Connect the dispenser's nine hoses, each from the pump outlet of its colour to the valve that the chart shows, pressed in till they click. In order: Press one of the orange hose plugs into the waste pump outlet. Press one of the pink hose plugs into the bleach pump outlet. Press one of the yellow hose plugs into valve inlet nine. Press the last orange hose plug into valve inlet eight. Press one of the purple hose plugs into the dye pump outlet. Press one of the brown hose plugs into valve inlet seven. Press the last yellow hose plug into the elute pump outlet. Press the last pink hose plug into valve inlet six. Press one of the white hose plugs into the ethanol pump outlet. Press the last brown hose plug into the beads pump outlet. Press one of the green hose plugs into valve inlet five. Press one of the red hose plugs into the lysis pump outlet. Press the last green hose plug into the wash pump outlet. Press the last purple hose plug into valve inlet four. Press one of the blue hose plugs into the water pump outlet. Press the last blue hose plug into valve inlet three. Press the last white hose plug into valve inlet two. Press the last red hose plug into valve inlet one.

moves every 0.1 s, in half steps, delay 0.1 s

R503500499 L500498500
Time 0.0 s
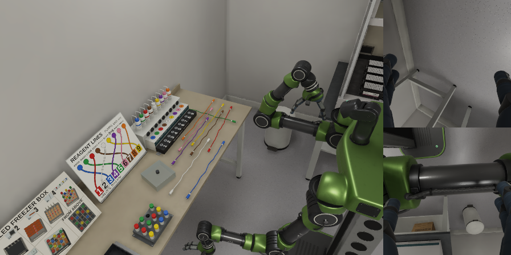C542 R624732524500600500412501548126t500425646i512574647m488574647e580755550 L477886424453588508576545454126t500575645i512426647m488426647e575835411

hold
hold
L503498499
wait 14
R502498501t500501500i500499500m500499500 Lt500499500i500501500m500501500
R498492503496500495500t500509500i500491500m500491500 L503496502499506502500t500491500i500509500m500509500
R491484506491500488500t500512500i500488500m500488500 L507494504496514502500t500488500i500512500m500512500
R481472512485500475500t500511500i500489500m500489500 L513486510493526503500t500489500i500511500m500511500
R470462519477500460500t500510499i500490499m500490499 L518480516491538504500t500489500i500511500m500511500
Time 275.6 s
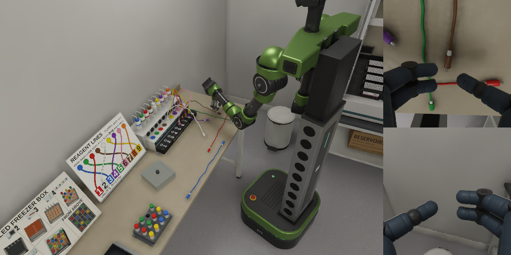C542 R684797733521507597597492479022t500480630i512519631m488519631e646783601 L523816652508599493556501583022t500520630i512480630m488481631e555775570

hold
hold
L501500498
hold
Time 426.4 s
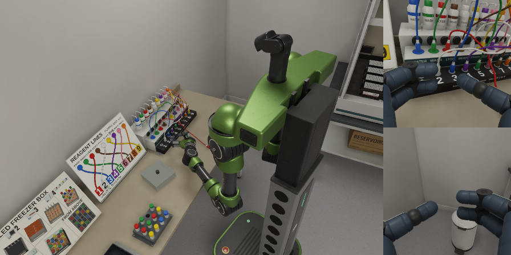C542 R614797642515506599599492485022t500480630i512519631m488519631e584783507 L455797565439523576577494564022t500520629i512481631m488481630e520784438

L588504513465530439500
L588508516456528441500
L587510518448524443500
L586512517440518445500
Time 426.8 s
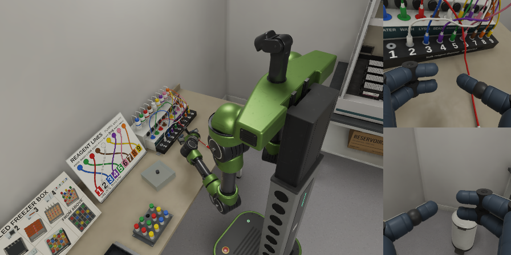C542 R614797642515507599599492485022t500480630i512519631m488519631e584783507 L469798567464553577582479553022t500520629i512481631m488481630e518784440

L584514516433512448500
L583516513429508452500
L580518511423502458500
L576516509421498464500
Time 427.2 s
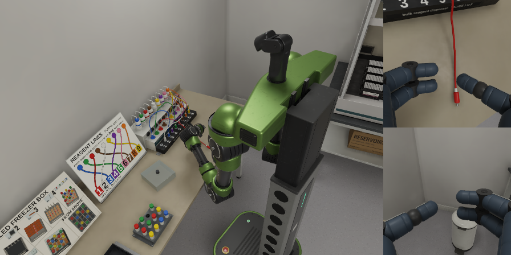C542 R614797642515507599599492485022t500480630i512519631m488519631e584783507 L483801570488584553579476556022t500520629i512481631m488481630e512783453

L571518506423494469500
L564522502426492476500
L555530498434492481500
L543538495446492488500
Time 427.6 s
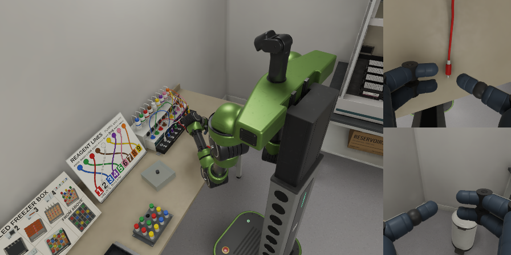C542 R614797642515507599599492485022t500480630i512519631m488519631e584783507 L495806570503599514575489565022t500520629i512481631m488481630e508778471

L531548495460494492500
L518552494475496494500
L510550495
L505540496
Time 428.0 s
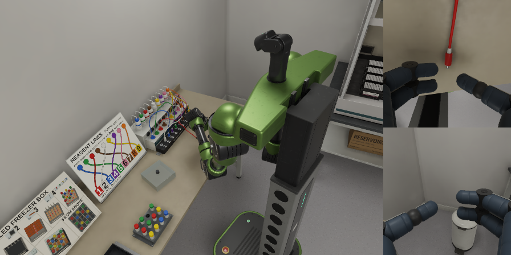C542 R614797642515507599599492485022t500480630i512519631m488519631e584783507 L500813569507599492572500569022t500520629i512481631m488481630e507774480

L502528497
hold
hold
hold
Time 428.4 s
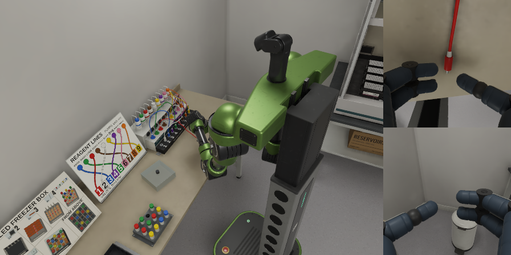C542 R614797642515507599599492485022t500480630i512519631m488519631e584783507 L500818569508599491572501569022t500520629i512481631m488481630e507774480

hold
L501504498500500500500
L501510498
L501524498497500501500
L501534498
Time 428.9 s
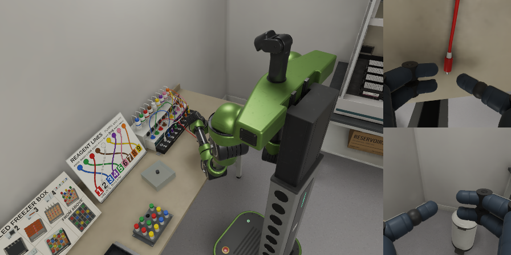C542 R614797642515507599599492485022t500480630i512519631m488519631e584783507 L500819569508599491572501569022t500520629i512481631m488481630e507774480

L501542498498500499500
L501542498
L501540498
L499536497
